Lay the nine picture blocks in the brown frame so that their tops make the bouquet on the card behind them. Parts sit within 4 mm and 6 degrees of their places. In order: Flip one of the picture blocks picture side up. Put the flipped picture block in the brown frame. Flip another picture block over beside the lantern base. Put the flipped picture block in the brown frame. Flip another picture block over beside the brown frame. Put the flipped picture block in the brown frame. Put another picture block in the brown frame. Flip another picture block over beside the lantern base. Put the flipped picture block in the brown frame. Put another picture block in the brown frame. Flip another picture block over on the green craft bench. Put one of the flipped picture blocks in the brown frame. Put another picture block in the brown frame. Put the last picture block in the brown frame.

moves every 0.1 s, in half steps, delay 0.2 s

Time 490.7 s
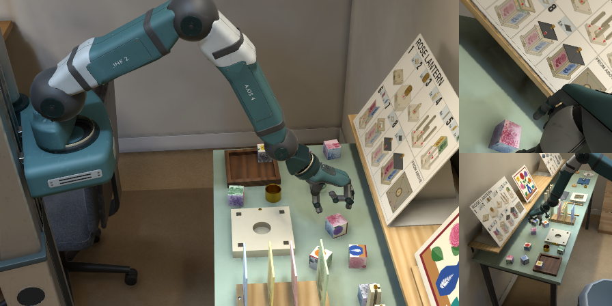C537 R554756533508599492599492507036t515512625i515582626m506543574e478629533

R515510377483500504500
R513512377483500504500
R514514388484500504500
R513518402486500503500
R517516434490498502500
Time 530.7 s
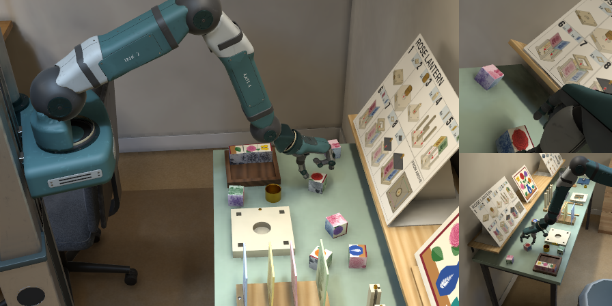C537 R549763580517598511597481518036t515512624i515582625m506543574e479636556

R498506490552550512500
R500516492546544510500
R501524494537536508500
R499526496522522505500
R500522498
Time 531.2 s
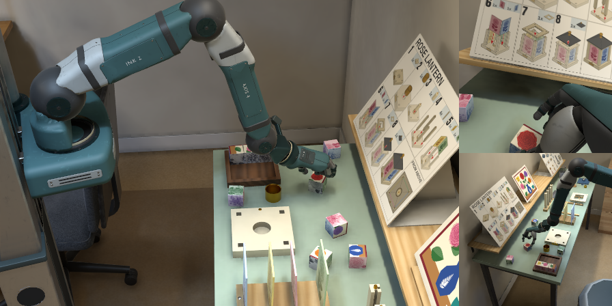C537 R549765580520586547594496467036t515512624i515582625m506543574e481639554

R500514498
hold
R500500500500500500500
R500500500
Rt500505500i500495500
hold
Ri500495500
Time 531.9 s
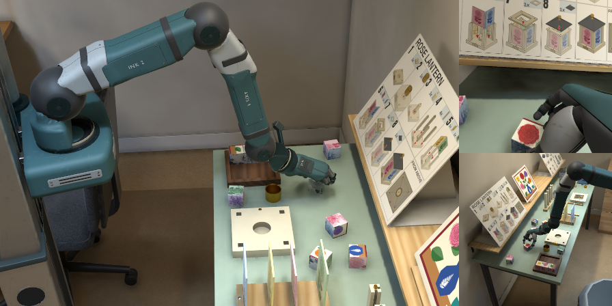C537 R549769579522583552592500461036t515512624i515582625m506543574e483644554

Rt500504500i500495500
Rt500504500i500495500
Rt500504500i500495500
Rt500504500i500495500
Rt500504500i500494500
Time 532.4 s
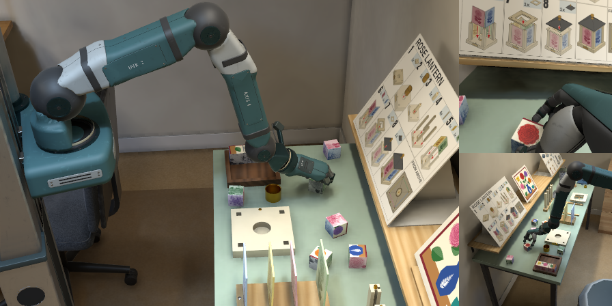C537 R549769579522583552592500461026t515518624i515574625m506543574e483644554

Rt500503499i501496499m500500499
Rm500500497
R500500500498498500500
R502498501488490503500t500504500m500500497
R503498503477480508500m500500497
R504498507465468510500
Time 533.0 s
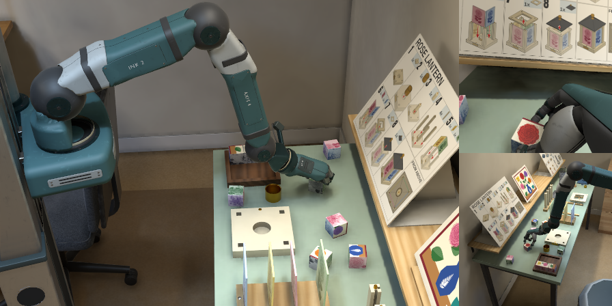C537 R549769579522583551592500461023t515519624i515571625m506543572e483644554

R506498507459460510500
R505498505466464506500
R501498504478474503500
R500498502488486503500
R500496502
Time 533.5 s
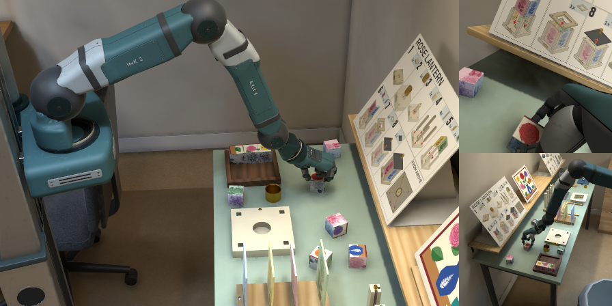C537 R549769580504596529599499489023t515520625i515572625m506543569e481640555

R500484502
R493470504
R470460522502498500500
R442456543504494499500
R421464554506492499500
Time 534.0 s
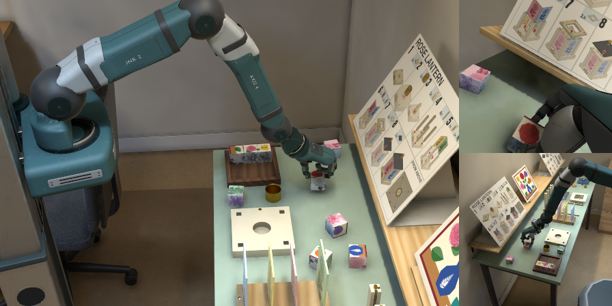C537 R549766580501597524600500495023t515520625i515572625m506543569e480637555

R409474559506490501500t501503500m500501499
R407486556507490502500
R408498551507490502500
R421508540506492501500t501505499i500496500
R441518529504494501500
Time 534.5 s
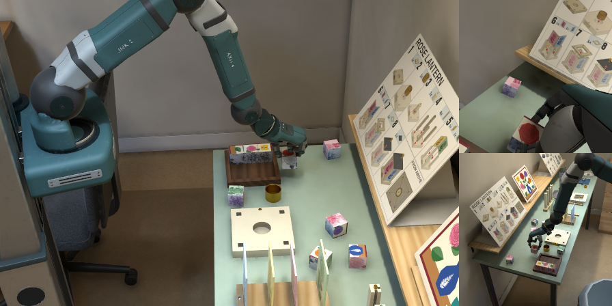C537 R528757593500596528600499502023t515520625i515572625m506544568e471625563

R465522519
R484522510
R495514505
R499506502500500500500
R500500500
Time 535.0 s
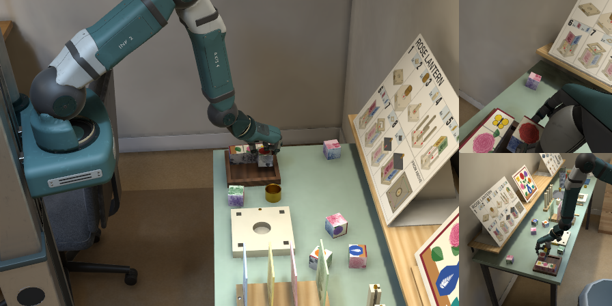C537 R515761600498595531600500507023t516520624i515572626m506544568e469627569

hold
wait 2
R499504504500498498500
R500510508499496496500
R498512509499494496500
R498512509497494497500
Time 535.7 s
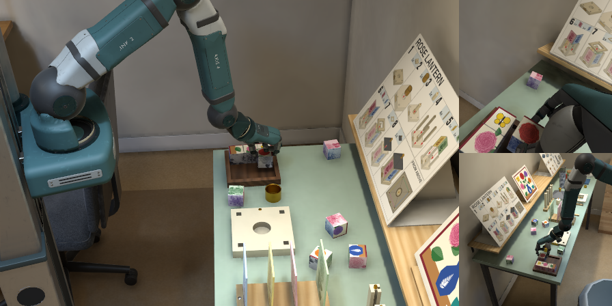C537 R514762600498595531600499508023t516520624i515572626m506544568e470628569

R502514510
R506514509
R506510507502500500500
R503508503
R500506502
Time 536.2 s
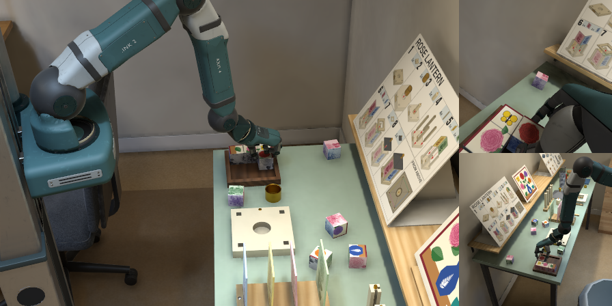C537 R515766603499595530599497512023t516520624i515572626m506544568e471632571

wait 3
R500502500t500502500i500497500
Rt500499500i500499500
Rt500498500i500502500
Rt500496500i500504500
Rt500491500i500511500m500500502
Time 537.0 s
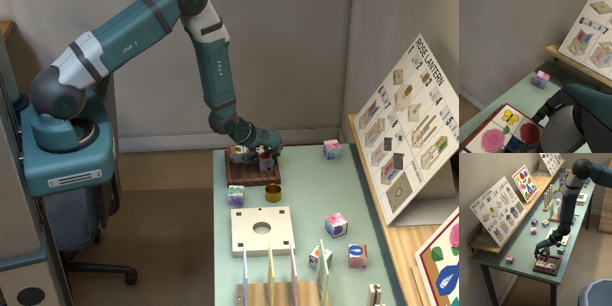C537 R515768603499595531599497512024t515519624i515572626m506544568e472633572

Rt500493500i500509500m500499504
Rt500496500i500505500m500499504
Rm500500503
R500492500m500500502
R500476500
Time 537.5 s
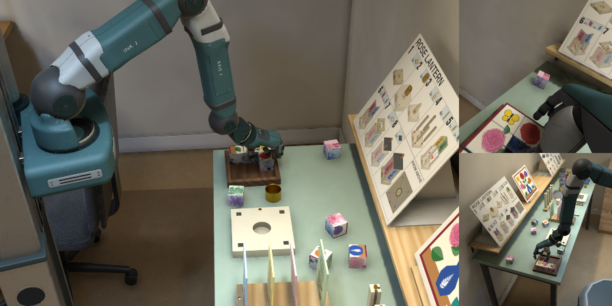C537 R515768603499595531599497512036t515512624i515582626m506543572e472633572

R498456490500502500500m500500501
R489440472500506502500
R476444444502514501500
R461466415506520501500
R451488399507526502500
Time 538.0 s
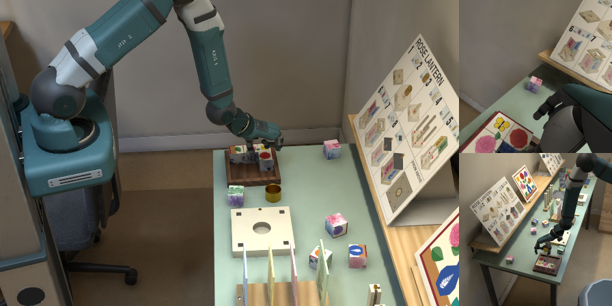C537 R514757599500595531600497508037t515511624i515582626m506543574e468625569

R443502394507528502500
R440512399507528502500
R439520410507526502500
R450526432504520501500
R470528460502512500500
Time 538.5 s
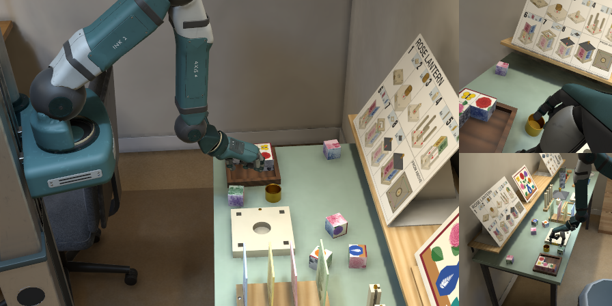C537 R500756573507593537599499484037t515511624i515582626m506543574e469620557

R485522481
R494512493500502500500
hold
hold
hold
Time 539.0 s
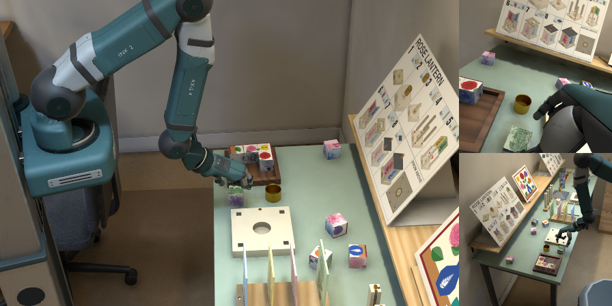C537 R493761565510592538597500476037t515511624i515582626m506543574e475627553

R502518508500498500500
R504538516500496500500
R504542517500496500500
R504536516500496500500
R503528514
R502520510500498500500
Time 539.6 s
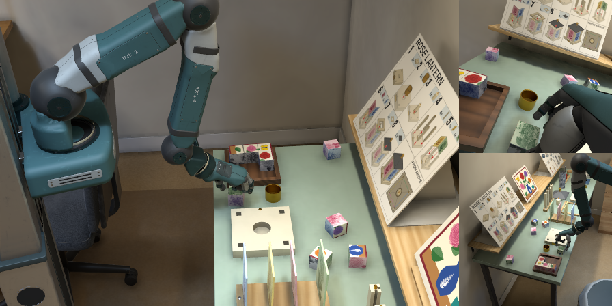C537 R494767568509592538598500478037t515511624i515582626m506543574e478634555

R501510504
hold
hold
R500498498
R499496496500502500500
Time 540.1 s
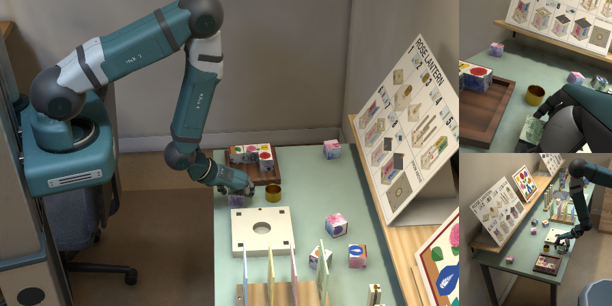C537 R495772570508592539598500480037t515511624i515582626m506543574e480639557

R499496496
hold
hold
Rt500505500i501496500
hold
Ri500495500
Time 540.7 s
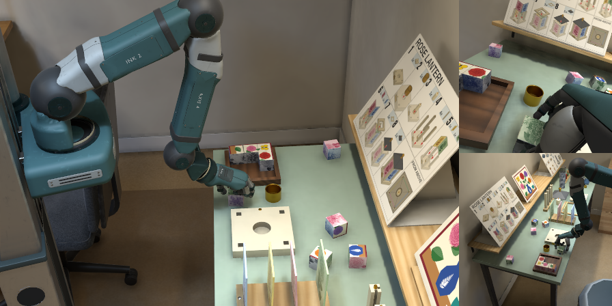C537 R495771569508592539598500479036t515512625i515582626m506543574e480638557

Rt500504500i500495500
Rt500504500i500494500
Rt500504500i500493500
Rt500504500i500493500
Rt500504500i500498500
